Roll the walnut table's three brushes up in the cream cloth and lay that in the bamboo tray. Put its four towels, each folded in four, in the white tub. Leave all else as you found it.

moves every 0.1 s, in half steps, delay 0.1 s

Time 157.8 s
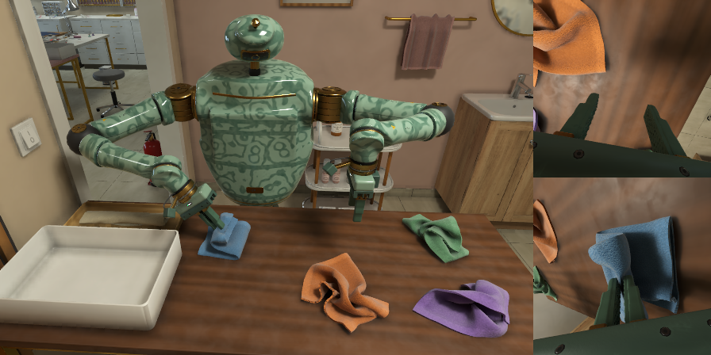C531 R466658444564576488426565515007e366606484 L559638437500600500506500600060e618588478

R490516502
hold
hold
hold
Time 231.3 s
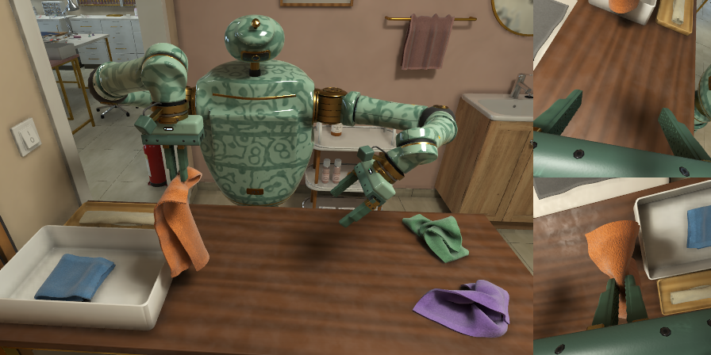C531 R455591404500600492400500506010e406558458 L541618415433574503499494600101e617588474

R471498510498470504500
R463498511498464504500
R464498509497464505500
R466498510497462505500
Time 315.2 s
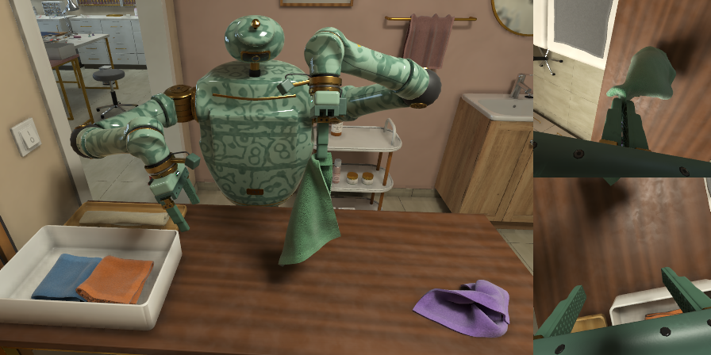C531 R454627420534594498495500400099e381597464 L529583413498591459505541591004e593560458

R477492484499492502500 L447500543495512493500
R469490482497492501500 L433500554493516492500
R467490481496492503500 L432500556495516493500
R469490480496492503500 L435500555494516495500
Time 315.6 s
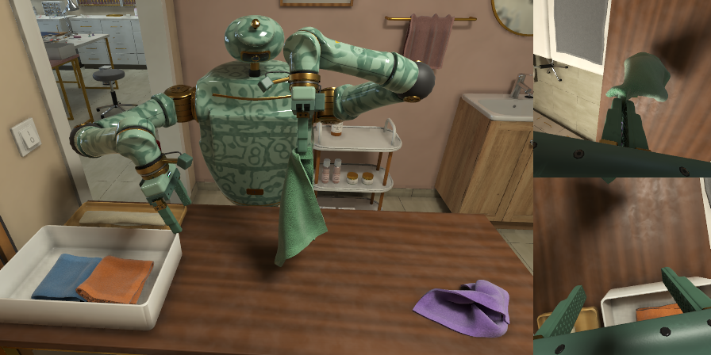C531 R448625416533594498501498400099e380596464 L516584422498590456516544588004e586554457

R472490480496492503500 L436500553494516495500e449476490
R470490479496492503500 L433500554495516493500e444476490
R470490479496490503500 L433500554495516493500e440472495
R469490480496490503500 L438502549494514495500e443474498
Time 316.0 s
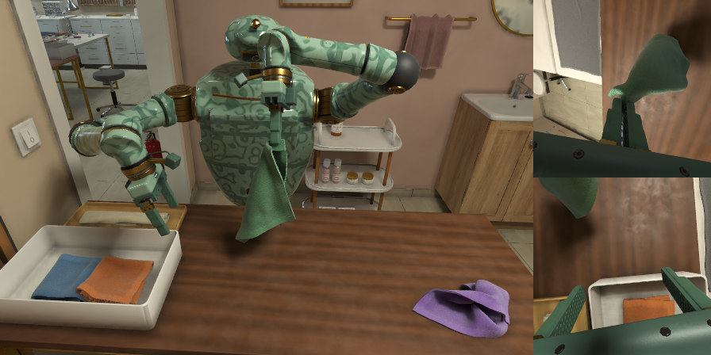C531 R442623411532595499508496400099e380595464 L501584434498588452528547584004e574548455

R473490482496492503500 L444504546496512496500e444478501
R483494489 L447506545496512494500e441480502
L445506544496512494500
L445506544496512494500
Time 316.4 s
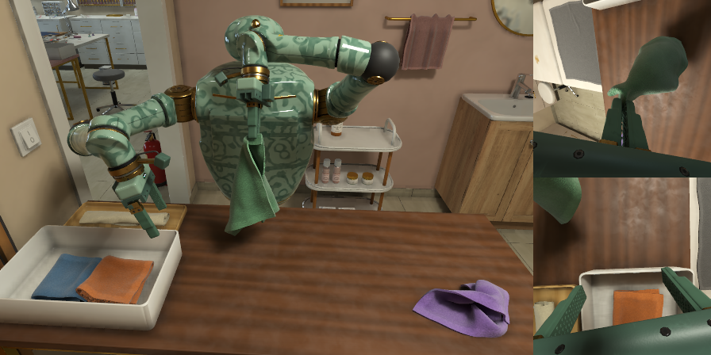C531 R438622408531595498511495401099e380594464 L489585443498586449537548580004e561543456

L447506545496512494500
L447506545496514494500
L451510540497512496500
L488526516501504498500
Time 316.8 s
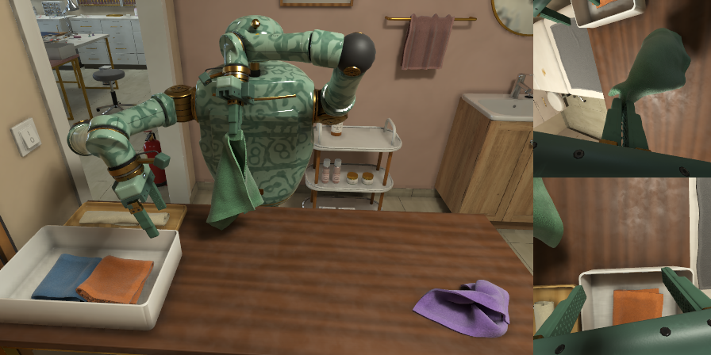C531 R438622408531595498511495401099e380594464 L477587452497585448545548575004e548540458

L525544490506498501500
L546554474510496503500e545546462
L551554474512494504500e550552462
L550554476512490504500
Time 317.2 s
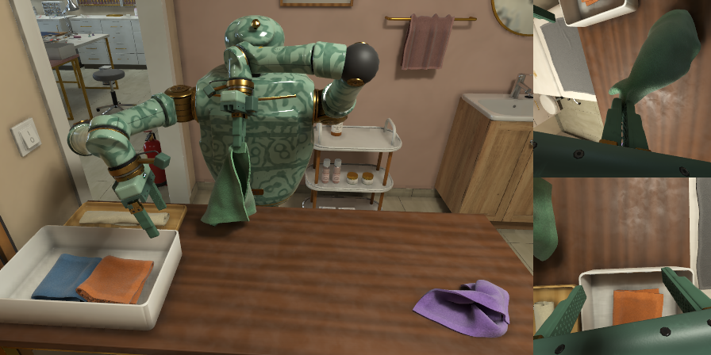C531 R438622408530595498511495401099e380595464 L485598448497588453542544579004e556548452

R499498502 L550556476512488504500
L551560474511486505500
L552560472513484506500
L552558472513484504500
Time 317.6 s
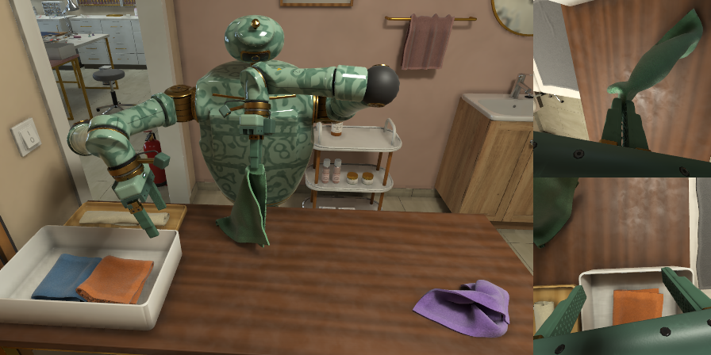C531 R438622408531595498511495401099e380594464 L494609443497591459533540585004e565556448

L554556473513484504500
L554558473511482505500e561562494
L554558471511480505500e560562501
L554558471513480504500e557560506
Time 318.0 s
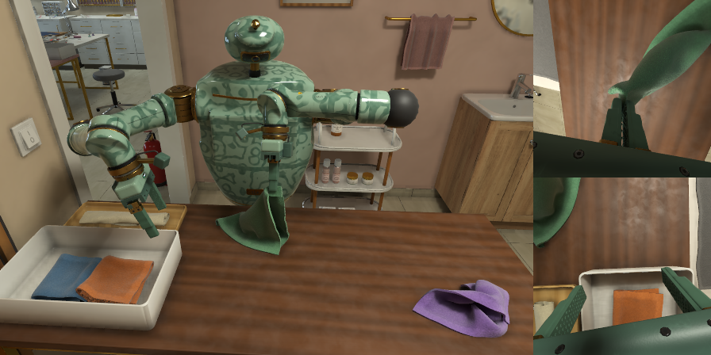C531 R438622408531595498511495401099e380595464 L506622437498594467521533592004e578568446

L554556473513480504500
L554558473512480504500
L552556472511480505500
L546552474509480504500
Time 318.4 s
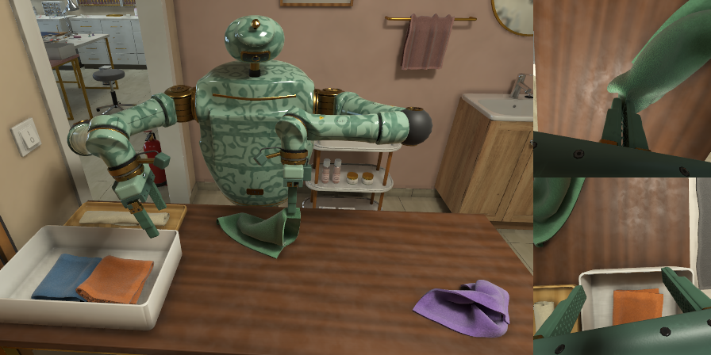C531 R438622408531595498511495401099e380595464 L519636430498597477504523597004e592584450

L542546478510480503500
L541544480510482503500
L539544479508482502500
L536540482508482502500
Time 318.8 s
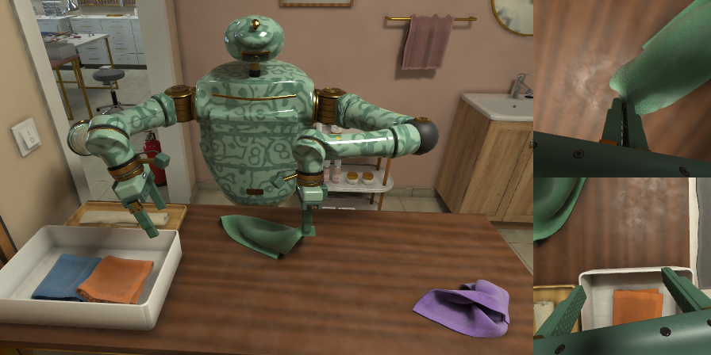C531 R438622408531595498511495401099e380595464 L528646425499599484490516598004e598591454

L530534484508482502500
L529532486508484502500
L527530486506484501500
L517518493
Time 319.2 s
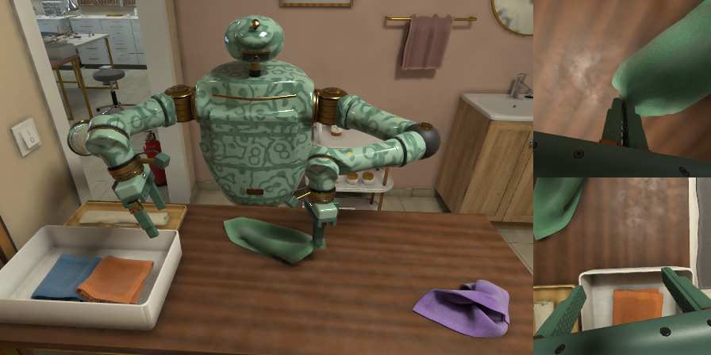C531 R438622408531595498511495401099e380595464 L534653422499599489478510597004e601595456

hold
hold
L499498502500498500500
hold
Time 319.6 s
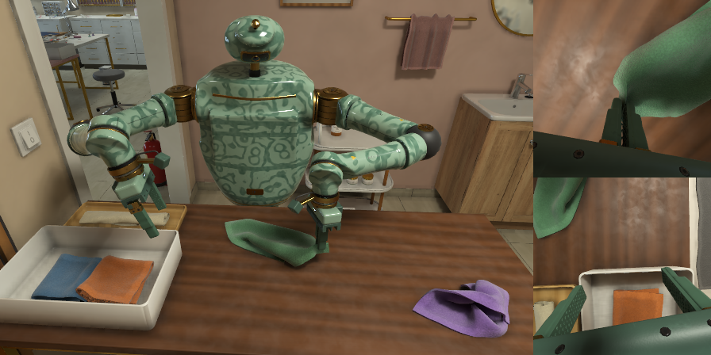C531 R438622408531595498511495401099e380595464 L535654421500599489476510597004e602595456

hold
R531512495500490504500
R563526489500480509500
R579534485501476512500
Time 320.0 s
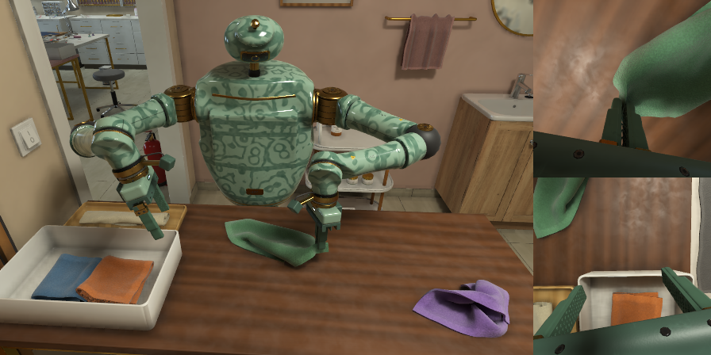C531 R445625407528596501518495402099e386595460 L535654422500599489476510597004e602595456

R577534484498476513500
R574532485498476513500
R574532485498478513500
R574532485499478511500 L500500500
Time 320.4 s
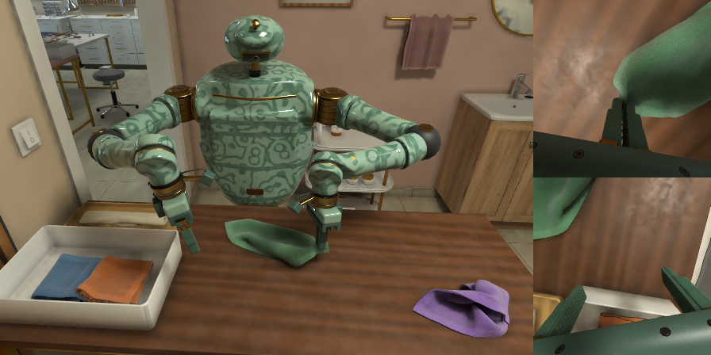C531 R461632404518598504536498407099e401597451 L535654421500599489476510597004e602595456

R574532485499476511500
R574530485499476511500
R570528485499478511500
R545518491498488508500
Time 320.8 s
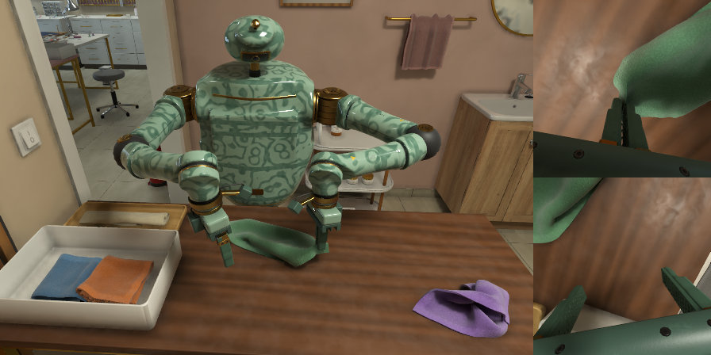C531 R477639401509599507551502414099e420598446 L535654421500599489476510597004e602595456

hold
R499498502498500499500
hold
hold
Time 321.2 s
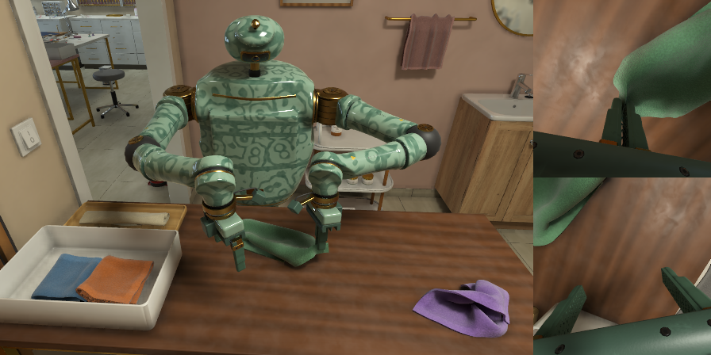C531 R478640401507600506553502415099e423598446 L535654421500599489476510597004e602595456

R469492500502506492500 L490474502500510500500
R436486499503510486500 L479450503498522499500
R420482500503512481500e420516521 L471438504497526496500
R423484502503514481500 L473440505497526496500
